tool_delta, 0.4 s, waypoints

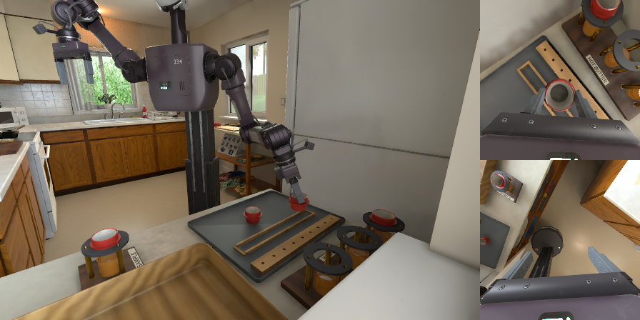R -579 -61 875, 0 100 0, -96 0 27, 110. L 191 316 718, 37 93 -2, -5 0 -100, 57. Base. Camera 452, 0 26 97, 100 1 0

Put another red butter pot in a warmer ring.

R500500500 L598633505492500519495 B500500500
